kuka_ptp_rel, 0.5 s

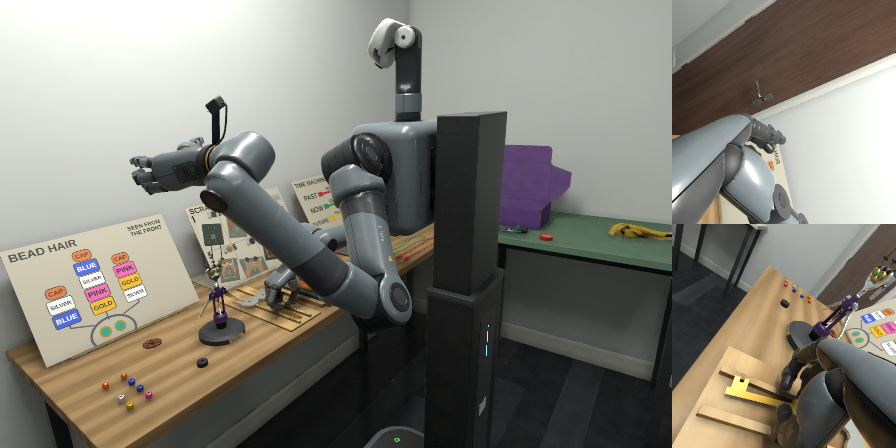R joints 32 19 -76 105 29 -51 12, 350 175 820, -1 6 -100, 23 97 6, 4, tips 17 32 107, 25 61 109, 6 44 75, -13 40 67. L joints -30 20 84 131 -81 67 -102, 283 491 1298, 88 -46 9, -47 -82 33, 96, tips 17 13 122, 29 -106 124, 6 -107 125, -18 -107 121. Torso joints 710. Base. Camera -450 915 1378, 60 -75 -28, -79 -62 -4

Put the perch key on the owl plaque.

R: PTP_REL {A1 1.42, A2 -1.59, A3 -0.61, A4 -1.05, A5 -0.42, A6 -3.67, A7 0.88}
R: GRIP(4.7)
